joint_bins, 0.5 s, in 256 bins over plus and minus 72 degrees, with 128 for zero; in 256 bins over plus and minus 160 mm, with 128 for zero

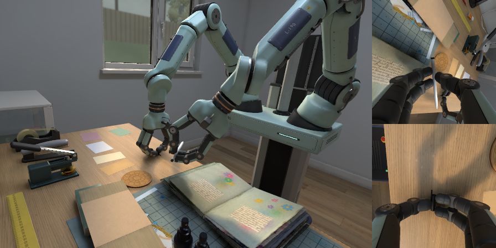R joints -18 53 -23 93 -15 44 -5, 637 -190 5, 0 0 -100, 100 0 0, 5, tips 0 -16 158, 15 12 160, -15 12 160. L joints -17 45 -14 96 35 28 87, 714 31 121, 33 -47 -82, 47 -67 57, 1, tips 0 12 176, 15 -11 177, -15 -11 178. Torso joints 453. Camera 1084 441 382, -66 -69 -30, -74 67 8

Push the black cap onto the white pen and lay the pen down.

127 123 129 123 130 145 129 0 128 129 128 128 127 128 128 128 128 128 128 128 128 128 128 128 0 128 128 128 128 128 128 128 128 128 128
